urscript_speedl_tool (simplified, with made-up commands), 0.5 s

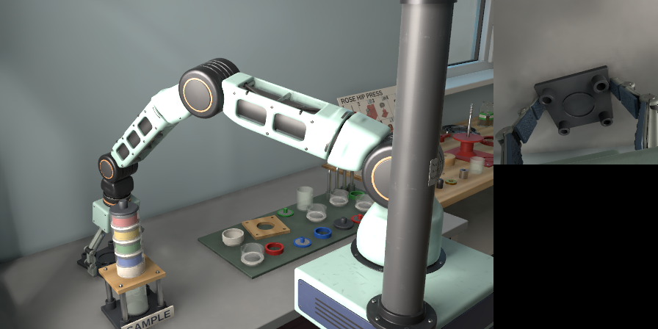R -354 644 1109, -19 97 16, -64 0 -77, 116. Base. Camera 1436, -1 34 94, 100 3 0

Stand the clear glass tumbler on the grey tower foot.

speedl(in_tool([-0.001, 0.000, -0.001, 0.01, 0.00, 0.00]), a=5)
rq_move(12)
set_base([0.000, 0.000, 0.000])
